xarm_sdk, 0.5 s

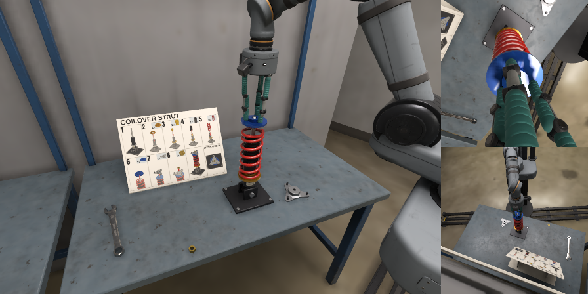R 591 -3 351, 0 0 -100, -58 -81 0, 39. Base. Camera 156 535 646, 64 -57 -52, -67 -74 0
arm.set_servo_cartesian([591.2, -2.7, 350.9, -179.7, -0.1, -35.6])
arm.set_gripper_position(256)
base.move(0.0, 0.0, 0.0)

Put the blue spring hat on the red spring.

arm.set_servo_cartesian([590.8, -3.5, 318.7, -179.7, -0.1, -35.6])
arm.set_gripper_position(220)
base.move(0.0, -0.1, 0.0)
